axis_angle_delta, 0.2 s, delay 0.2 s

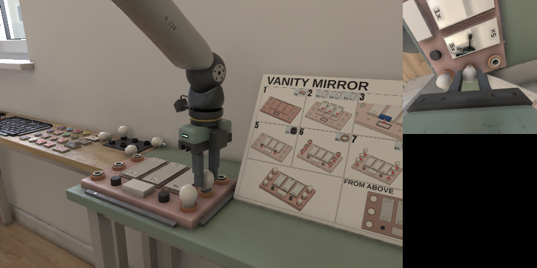R 573 181 783, 0 0 -100, 80 60 0, 33. Base. Camera 489 -390 1061, 12 95 -30, 99 -13 -1

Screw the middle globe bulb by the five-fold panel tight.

position: 0.0 0.0 -0.1; rotation: -0.01 0.00 -1.00 50.7; gripper: 2.7
base: 0.0 0.0 0.0
